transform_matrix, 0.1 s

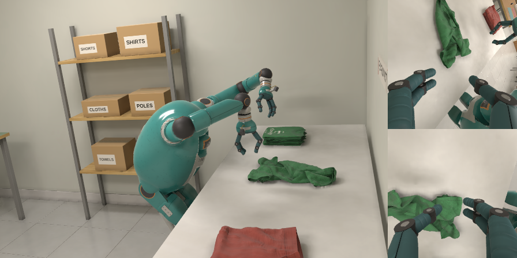R 461 -266 179, 5 8 -100, -100 -3 -5, 39, tips 0 -28 145, 12 28 147, -12 28 147. L 466 151 247, 7 -65 -76, -53 -67 52, 62, tips 0 40 145, 12 -39 146, -12 -39 146. Base. Camera 869 -2011 809, -34 90 -27, 94 33 -11
right matrix: 0.032 -0.998 0.052 0.461 -0.997 -0.028 0.075 -0.266 -0.074 -0.054 -0.996 0.179; gripper: 0.039; thumb: 0.000 -0.028 0.145; index: 0.012 0.028 0.147; middle: -0.012 0.028 0.147
left matrix: 0.844 -0.533 0.067 0.466 -0.370 -0.667 -0.646 0.151 0.389 0.520 -0.760 0.247; gripper: 0.062; thumb: 0.000 0.040 0.145; index: 0.012 -0.039 0.146; middle: -0.012 -0.039 0.146
base: 0.000 0.000 0.000

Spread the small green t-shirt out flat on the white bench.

right matrix: 0.042 -0.997 0.064 0.458 -0.996 -0.036 0.086 -0.257 -0.084 -0.067 -0.994 0.173; gripper: 0.040; thumb: 0.000 -0.030 0.145; index: 0.012 0.029 0.147
left matrix: 0.912 -0.404 0.064 0.466 -0.293 -0.754 -0.588 0.140 0.286 0.517 -0.807 0.241; gripper: 0.066; thumb: 0.000 0.043 0.146; index: 0.012 -0.041 0.147; middle: -0.012 -0.040 0.147
